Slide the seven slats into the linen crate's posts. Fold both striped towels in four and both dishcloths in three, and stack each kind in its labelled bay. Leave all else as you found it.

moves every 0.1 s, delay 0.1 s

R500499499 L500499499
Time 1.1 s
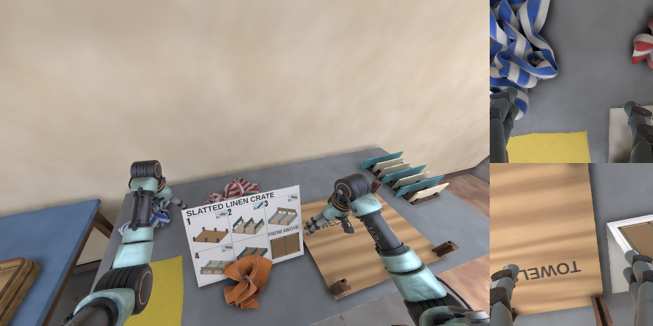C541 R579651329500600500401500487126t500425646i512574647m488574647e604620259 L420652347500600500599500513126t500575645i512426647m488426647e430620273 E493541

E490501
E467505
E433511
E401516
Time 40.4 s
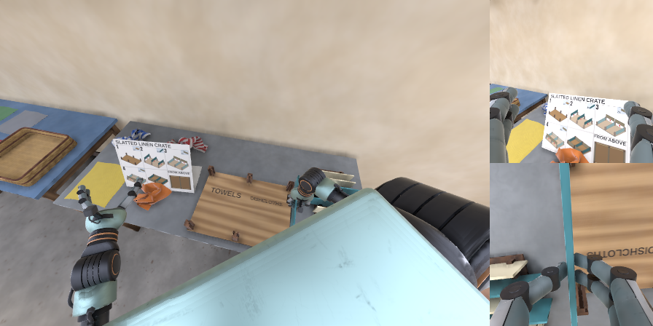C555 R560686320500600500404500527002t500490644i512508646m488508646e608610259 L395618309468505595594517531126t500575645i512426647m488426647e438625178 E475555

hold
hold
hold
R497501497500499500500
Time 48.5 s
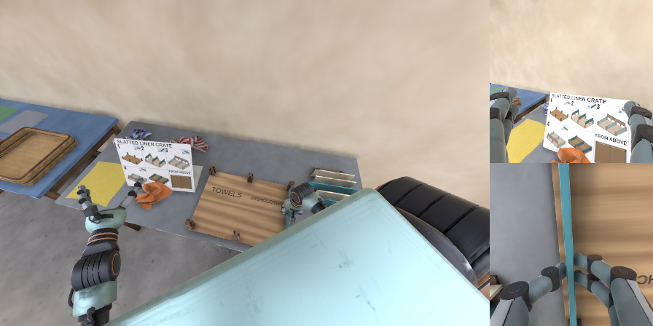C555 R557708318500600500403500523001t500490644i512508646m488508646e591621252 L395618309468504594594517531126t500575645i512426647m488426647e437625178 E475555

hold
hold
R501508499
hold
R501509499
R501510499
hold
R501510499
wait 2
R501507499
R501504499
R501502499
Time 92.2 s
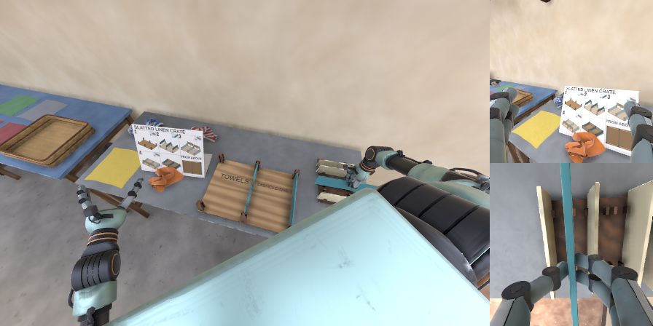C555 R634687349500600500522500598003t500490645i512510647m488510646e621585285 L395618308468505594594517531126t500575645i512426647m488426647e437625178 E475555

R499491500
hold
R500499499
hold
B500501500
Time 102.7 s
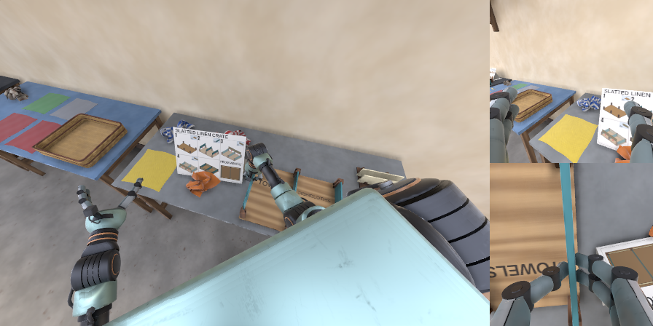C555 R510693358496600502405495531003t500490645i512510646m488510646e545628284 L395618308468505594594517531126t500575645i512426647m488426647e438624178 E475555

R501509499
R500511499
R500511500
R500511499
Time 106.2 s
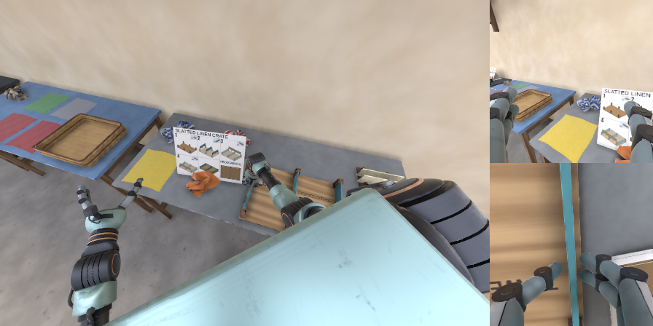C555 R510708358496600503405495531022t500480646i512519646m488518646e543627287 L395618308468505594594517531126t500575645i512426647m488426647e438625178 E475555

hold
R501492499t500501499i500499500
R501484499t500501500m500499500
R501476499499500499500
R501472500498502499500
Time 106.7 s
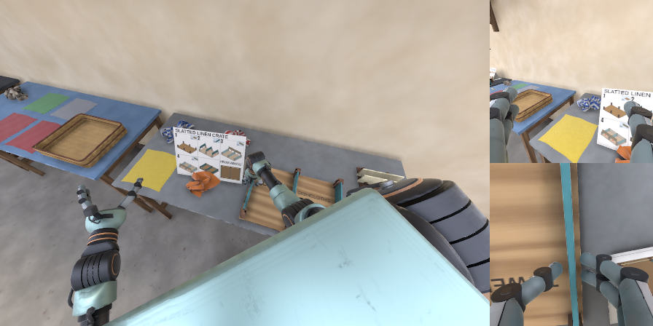C555 R510705358496600503405495531021t500480645i512518646m488519646e544627286 L395618308468505594594517531126t500575645i512426647m488426647e438624178 E475555

R502472500499508499500
R505475499499515499500
R507479497499518499500
R507481497499519499500
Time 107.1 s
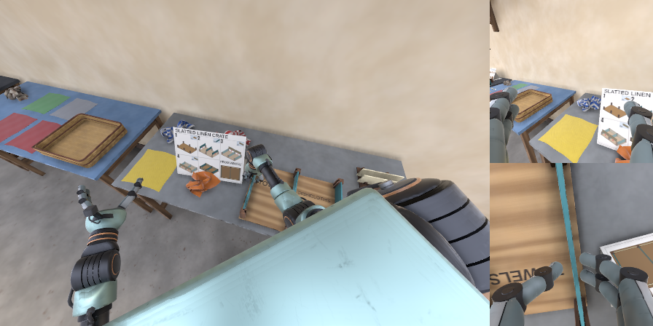C555 R511695358497600502408497538020t500481646i512518646m488518646e545628285 L395618308468505594594517531126t500575645i512426647m488426647e438624178 E475555

R508483498499519499500
R508485498499519499500
R508488497499519499500
R509489497499518499500
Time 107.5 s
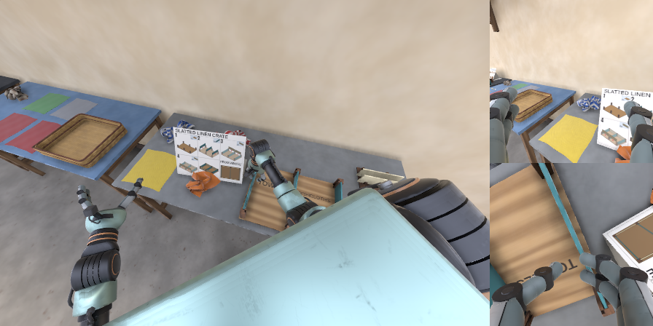C555 R514687357499600501424499565020t500481646i512518646m488518646e548628284 L395618308468505594594517531126t500575645i512426647m488426647e438624178 E475555

R509489498500518500500
R508489497500518500500
R507490497500519500500
R508490497500519500500
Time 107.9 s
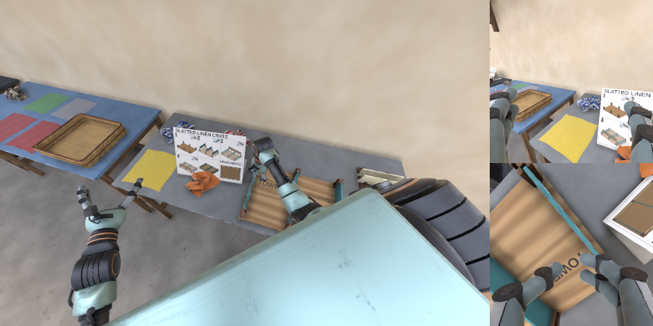C555 R518682356499600500444499583020t500481646i512518646m488518646e551628283 L395618308468505594594517531126t500575645i512426647m488426647e437624178 E475555

R508491497500519500500
R508491497499518500500
R508492497499518500500
R509492497500519500500
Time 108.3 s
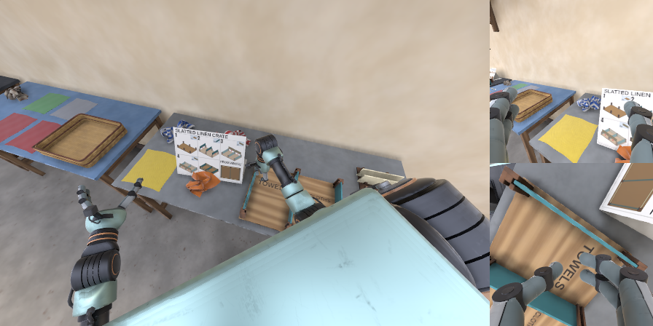C555 R521678355500600500469500595020t500481646i512518646m488518646e554628283 L395618308468505594594517531126t500575645i512426647m488426647e437624178 E475555

R508493497500518500500
R508494497500518500500
R508496497500516500500
R507497497500514500500
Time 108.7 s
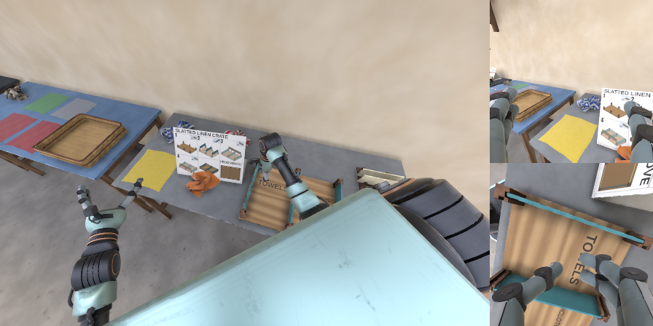C555 R524676354500600500496500600020t500481646i512518646m488518646e558628283 L395618308468505594594517531126t500575645i512426647m488426647e437624178 E475555

R505498498500510500500
R503498499500507500500
hold
hold
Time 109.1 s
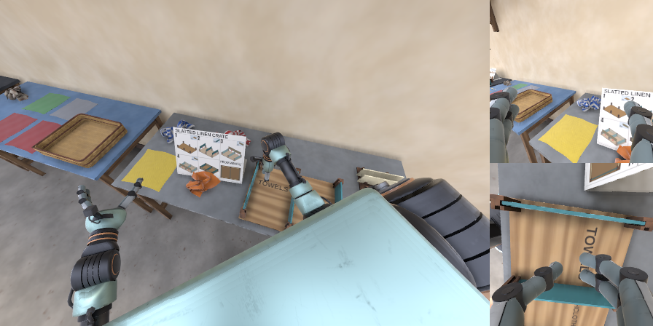C555 R527675353500600500512500599020t500481646i512518646m488518646e561628282 L395618308468505594594517531126t500575645i512426647m488426647e437624178 E475555

hold
R510501499
R522502499
R538504498
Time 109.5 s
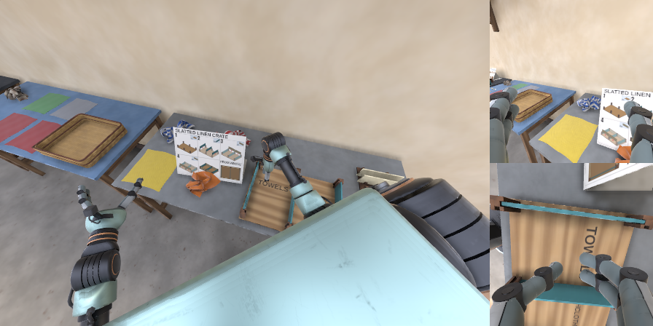C555 R528675353500600500512500599020t500481646i512518646m488518646e562628282 L395618308468505594594517531126t500575645i512426647m488426647e438624178 E475555

R548505498
R554506497
R554505497
R554505497
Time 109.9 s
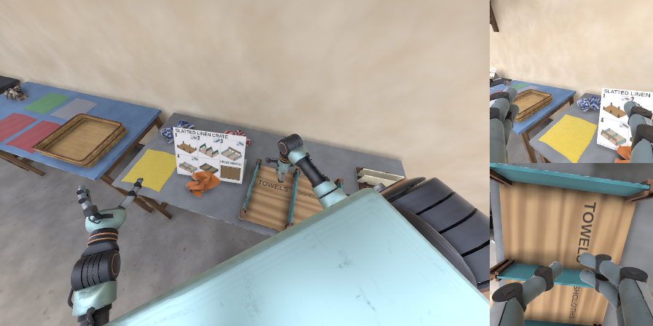C555 R546677353500600500512500599020t500481646i512518646m488518646e582623282 L395618308468505595594517531126t500575645i512426647m488426647e437624178 E475555

R553505498500499500500
R554506498
R553506498
R553505498
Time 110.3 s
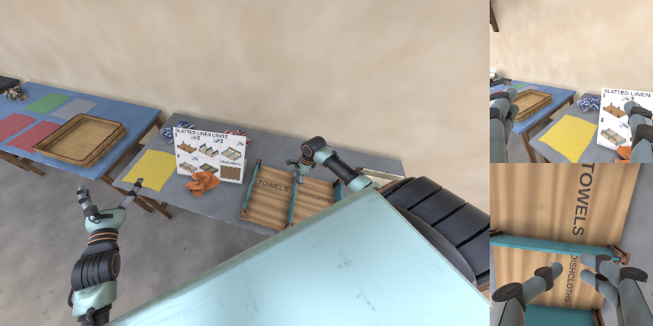C555 R569679352500600500511500599020t500481646i512518646m488518646e605609282 L395618308468505595594517531126t500575645i512426647m488426647e437624178 E475555

R552505498
R541504498
R529503498
R514501499
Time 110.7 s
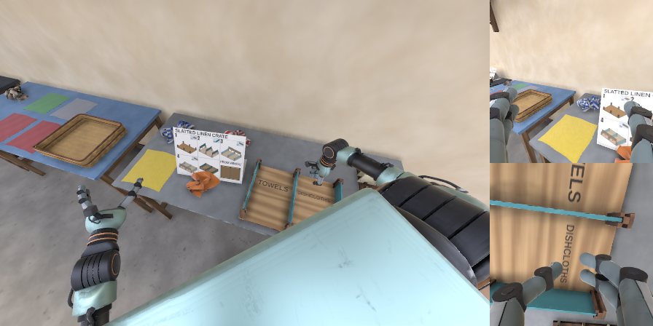C555 R590682351500600500512500599020t500481646i512518646m488518646e617593283 L395618308468505595594517531126t500575645i512426647m488426647e437624178 E475555

hold
hold
R500499499
hold
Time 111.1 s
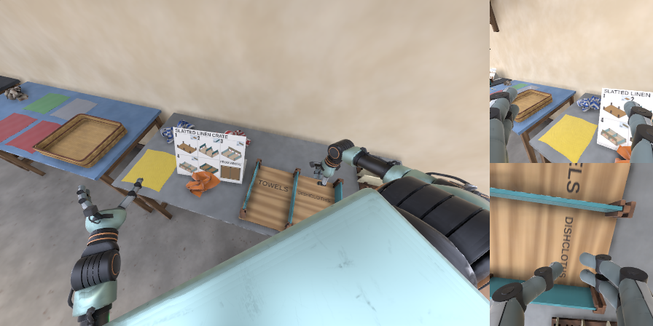C555 R594682351500600500512500599020t500481646i512518646m488518646e618591283 L395618308468505594594517531126t500575645i512426647m488426647e437624178 E475555

hold
B501494498
B503483495
B505471491
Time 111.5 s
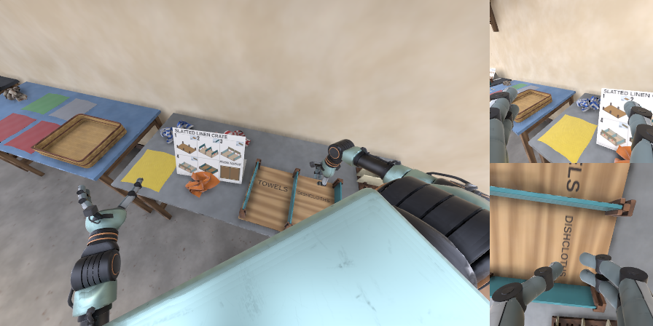C555 R594682351500600500512500599020t500481646i512518646m488518646e619591284 L396618309468504595594516531126t500575645i512426647m488426647e438625178 E475555

B507460487
B508450483
B509443481
B510437480
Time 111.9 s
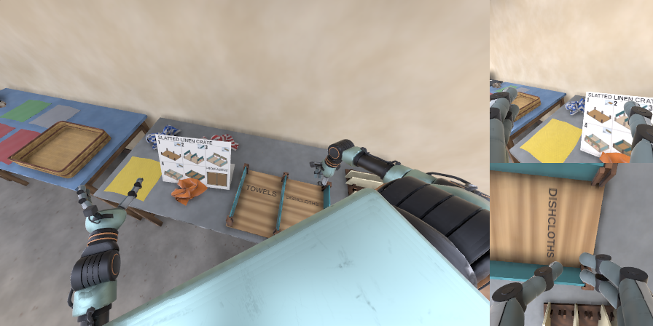C555 R594682351500600500512500599020t500481646i512518646m488518646e616591282 L395618308468505595594517531126t500575645i512426647m488426647e435624176 E475555

B510434479
B510435479
B510435478
B510440480
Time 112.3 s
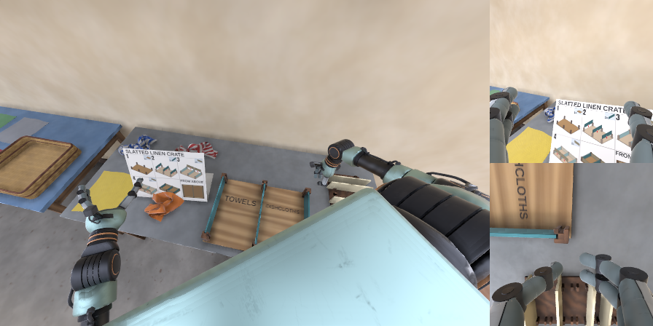C555 R594682351500600500512500599020t500481646i512518646m488518646e615591282 L395618308468505594594517531126t500575645i512426647m488426647e435625175 E475555

B509446482
B508454485
B506464488
B504475492
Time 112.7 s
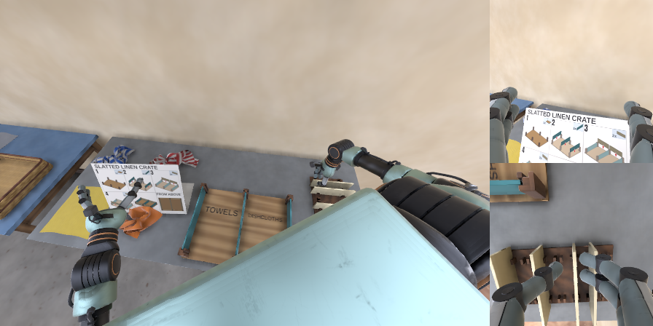C555 R593683351499600500512500599020t500481646i512518646m488518646e616591282 L395618308467505594593517531126t500575645i512426647m488426647e435624176 E475555

B502487496
hold
hold
hold
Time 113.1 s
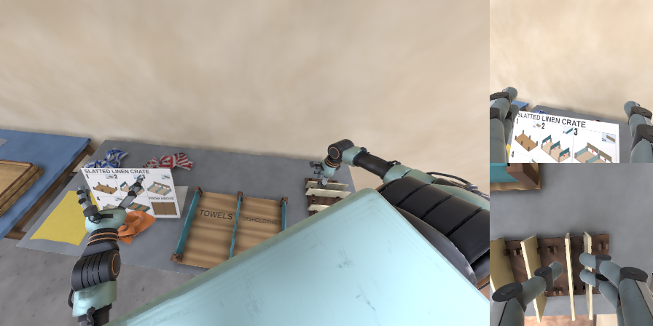C555 R593682351500600500512500599020t500481646i512518646m488518646e618591283 L395618308467505594593517531126t500575645i512426647m488426647e437624178 E475555

hold
hold
hold
hold
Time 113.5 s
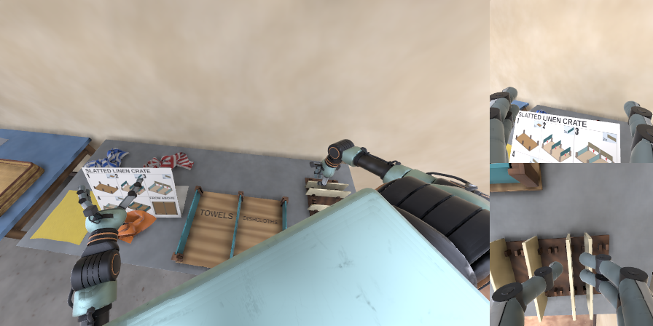C555 R594682351500600500512500599020t500481646i512518646m488518646e618591283 L395618308468505594594517531126t500575645i512426647m488426647e437624178 E475555

hold
R507503503
R518508507500499500500
R530515511
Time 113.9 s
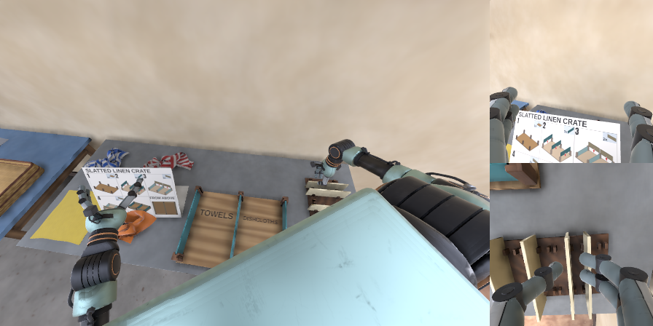C555 R596683352500600500511500599020t500481646i512518646m488518646e619591283 L395618309468505594594517531126t500575645i512426647m488426647e438625178 E475555

R537522514500499500500
R538528512
R536530509501499499500
R528526505
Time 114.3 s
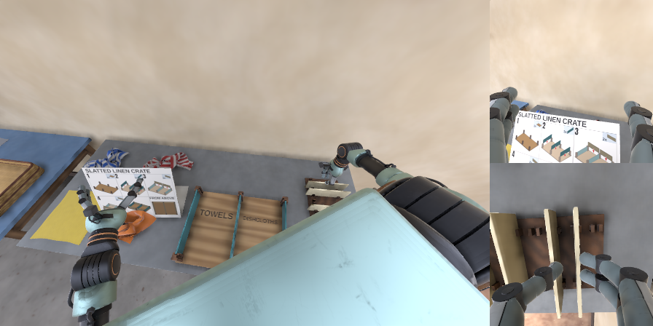C555 R611693357499600499510501599020t500481646i512518646m488518646e612598286 L395618308468505594594517531126t500575645i512426647m488426647e437624178 E475555

R518519502
R509510500
R503503500
hold
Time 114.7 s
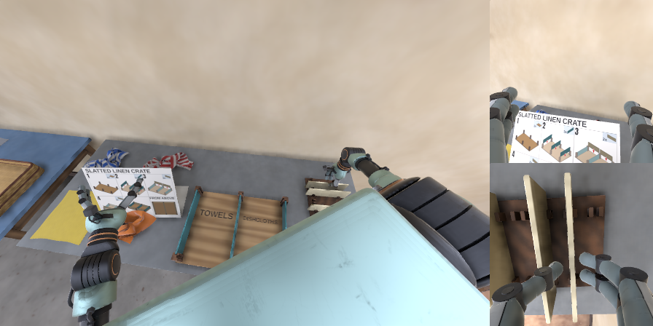C555 R618700358500600500509500600020t500481646i512518646m488518646e606603289 L395618308468505594594517531126t500575645i512426647m488426647e437624178 E475555

hold
hold
hold
R501505500
R502511500
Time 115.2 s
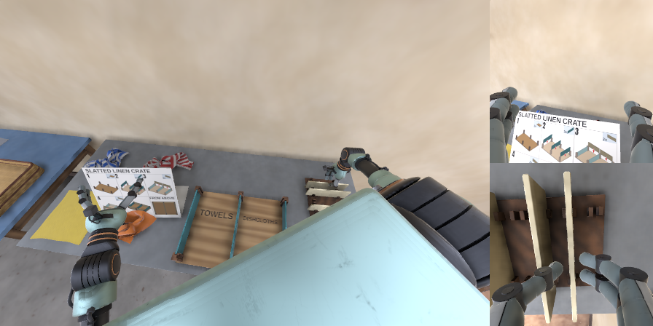C555 R618700359500600500509500600020t500481646i512518646m488518646e606603290 L395618308468505594594517531126t500575645i512426647m488426647e437624178 E475555

R500514500
R500513499499501500500
R500513499
R500512499500500500500
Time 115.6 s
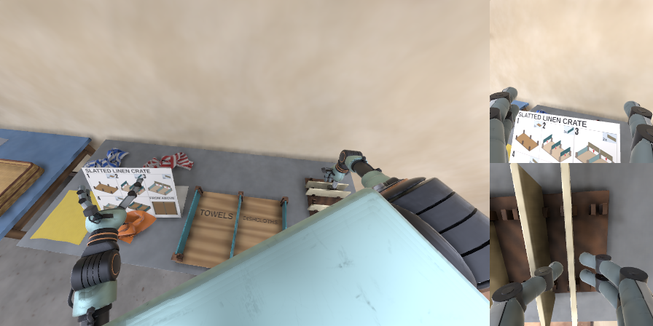C555 R618706359500600499510501599020t500481646i512518646m488518646e601606292 L395618308468505594594517531126t500575645i512426647m488426647e437624178 E475555

R499507499
R500502500
R500500500
hold
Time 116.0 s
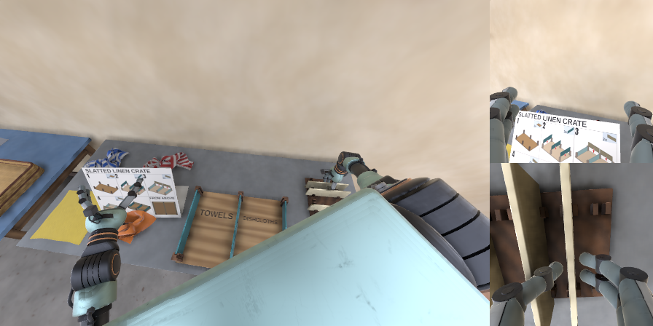C555 R618709359500600500510500599020t500481646i512518646m488518646e598608295 L395618308468505594594517531126t500575645i512426647m488426647e437625178 E475555

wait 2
Rt500506500i500495500m500496500
hold
Rt500506500m500496500
Rt500506500i500495500m500496500
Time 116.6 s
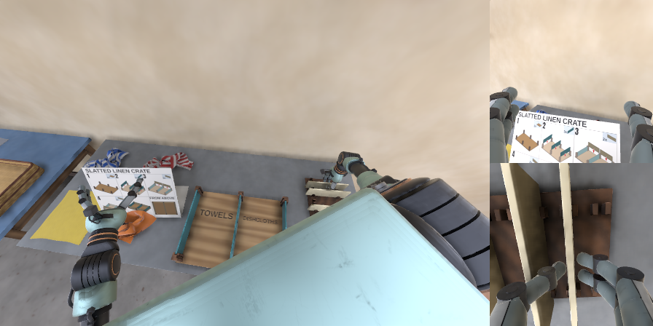C555 R618709359500600500510500599012t500486646i512514646m488515646e598608295 L395618308468505594594517531126t500575645i512426647m488426647e437624178 E475555

Rt500506500i500495500m500496500
Rt500506500i500495500m500496500
Rt500501499i500500499m500495500
Rt500507497i500495498m500496499
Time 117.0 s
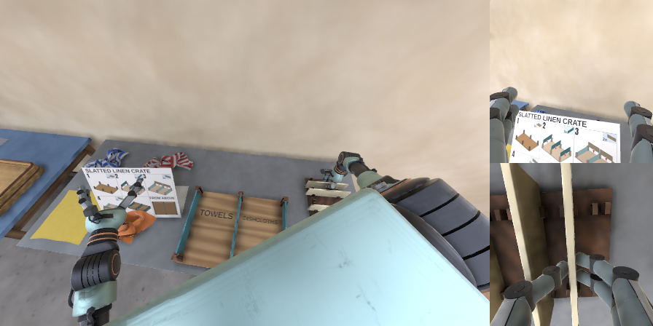C555 R618709359500600500510500599005t500490647i512512647m488512647e598608295 L395618308468505594594517531126t500575645i512426647m488426647e437625178 E475555

Rt500513493i500490496m500492496
Rt500518491i500487495m500489495
Rm500489495
Ri500487495m500488495
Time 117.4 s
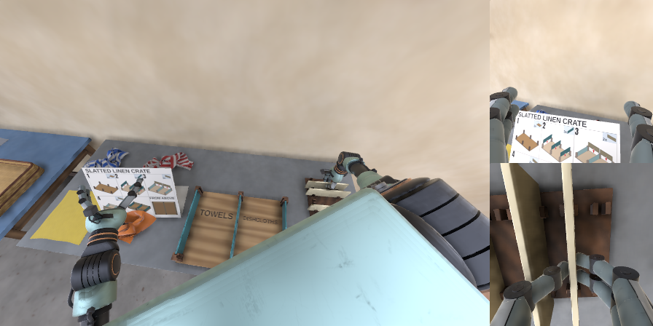C555 R618709359500600500510500599003t500491645i512511646m488511646e598608295 L395618308468505594594517531126t500575645i512426647m488426647e437624178 E475555

hold
Rt500516492
hold
R500497499
R500492499
R500484499
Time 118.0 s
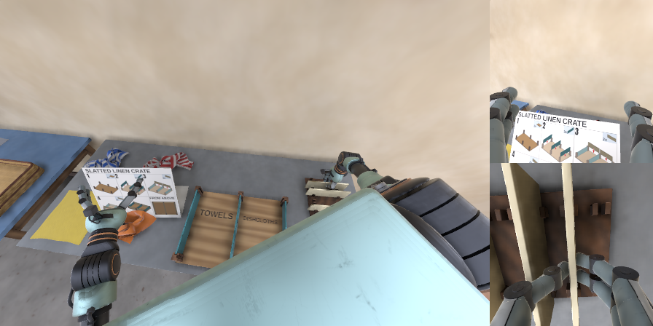C555 R618708358500600500510500599003t500491645i512511647m488511646e598608294 L395618308468505594594517531126t500575645i512426647m488426647e437624178 E475555

R500477500
R500468500
R498461499
R495460498
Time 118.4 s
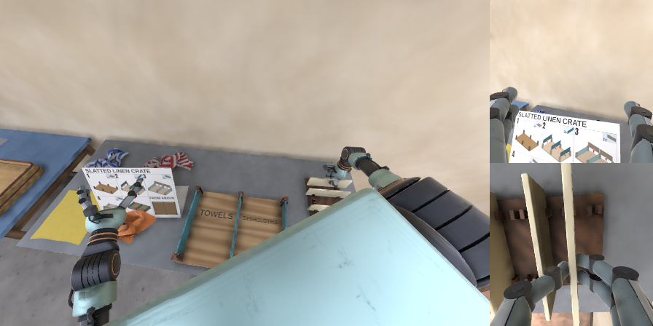C555 R618698359500600500510500599003t500491645i512511647m488511646e606603290 L395618308468505594594517531126t500575645i512426647m488426647e437624178 E475555

R492462497
R486473495
R481487493
R476496491501500501500
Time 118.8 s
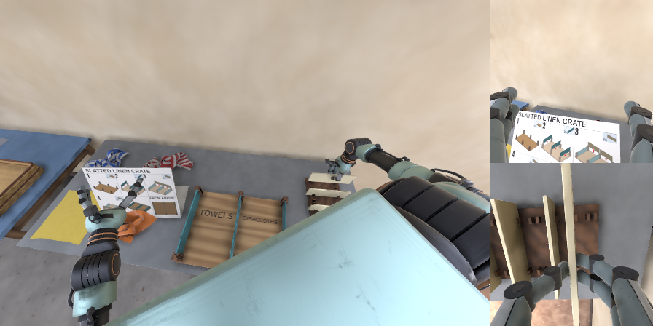C555 R614684357500600500510500599003t500491645i512511647m488511646e617591287 L395618309468504594594517531126t500575645i512426647m488426647e437625178 E475555

R471499490
R465499488
R460499487500501500500
R457499486
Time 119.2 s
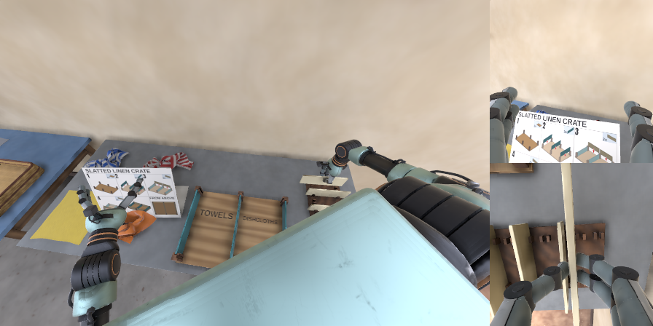C555 R600684353500600501510499599003t500491645i512511647m488511646e619589284 L395618308468505594594517531126t500575645i512426647m488426647e437624178 E475555

R455499486501500500500
R453499487
R453499487
R454499488500501500500
